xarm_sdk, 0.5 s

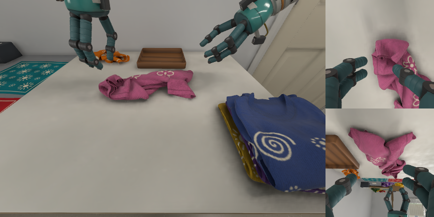R 564 -135 927, 7 74 -67, -100 2 -7, 75, tips 0 -47 145, 12 46 146, -12 46 146. L 496 157 926, -3 12 -99, 95 -30 -6, 41, tips 0 30 146, 12 -28 147, -12 -28 147. Base. Head 0 45. Camera 189 0 1047, 71 0 -71, 0 -100 0
right.set_servo_cartesian([564.2, -135.4, 927.0, -173.6, 47.8, -86.6])
right.set_gripper_position(507)
right.move_thumb(0.0, -46.7, 145.1)
right.move_index(11.5, 45.6, 146.5)
right.move_middle(-11.5, 45.6, 146.2)
left.set_servo_cartesian([496.2, 157.2, 925.7, -176.5, -5.9, 72.2])
left.set_gripper_position(276)
left.move_thumb(0.0, 29.8, 145.8)
left.move_index(11.5, -28.2, 147.1)
left.move_middle(-11.5, -28.3, 146.9)
base.move(0.0, 0.0, 0.0)
head.move(0.0, 45.1)

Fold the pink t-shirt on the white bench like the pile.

right.set_servo_cartesian([564.1, -135.4, 927.0, -173.6, 47.8, -86.6])
right.set_gripper_position(511)
right.move_thumb(0.0, -47.0, 145.1)
right.move_index(11.5, 45.9, 146.5)
right.move_middle(-11.5, 46.0, 146.2)
left.set_servo_cartesian([491.7, 144.7, 919.6, -170.3, -11.4, 54.8])
left.set_gripper_position(272)
left.move_thumb(0.0, 29.0, 145.8)
left.move_index(11.5, -28.3, 147.0)
left.move_middle(-11.5, -28.4, 146.9)
base.move(0.0, -0.2, 0.0)
